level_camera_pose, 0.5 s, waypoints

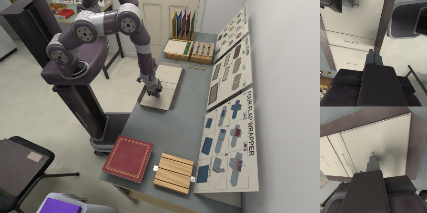R -42 764 684, 18 96 22, -28 26 -92, 0. L -96 713 815, 5 100 -2, -96 6 29, 6. Base. Camera 1604, -3 79 61, 100 3 0
R490691421518596522472526408000 L476678454505600498404506529006 B500500500

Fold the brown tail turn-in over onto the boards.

R490694421518596521472526408000 L467684461503600499404503529000
